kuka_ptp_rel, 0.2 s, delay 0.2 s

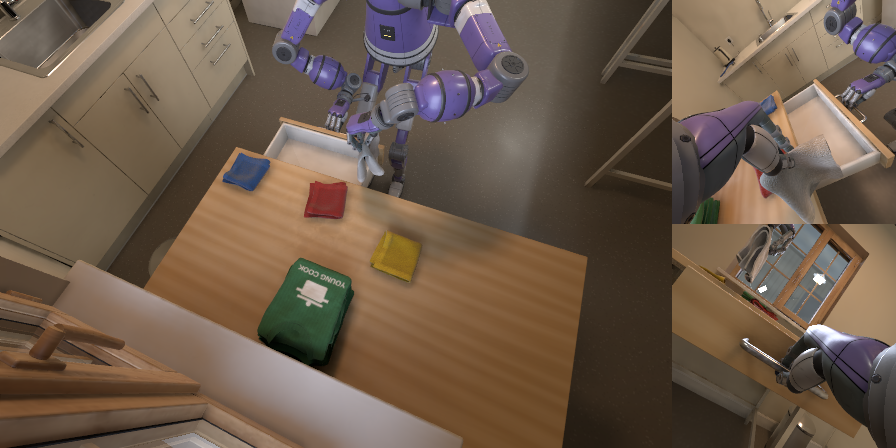R joints 43 39 -111 104 -70 -98 120, 287 -117 727, 69 0 -72, 72 0 69, 0, tips 15 45 123, 21 53 125, 5 50 124, -12 56 120. L joints 100 44 -71 97 103 -69 -38, 495 83 1004, 0 0 -100, -7 100 0, 3, tips 15 -32 125, 22 -51 126, 3 -49 126, -12 -47 121. Torso joints 442. Base. Camera 1107 332 1816, -37 -24 -90, -39 92 -8

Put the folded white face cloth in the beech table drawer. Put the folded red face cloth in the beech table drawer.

R: PTP_REL {A1 -1.42, A2 0.42, A3 1.25, A4 0.47, A5 -0.95, A6 0.67, A7 -0.60}
L: PTP_REL {A1 0.12, A2 -0.07, A3 0.06, A4 -0.17, A5 0.07, A6 -0.12, A7 -0.07}
L: GRIP(0.0)
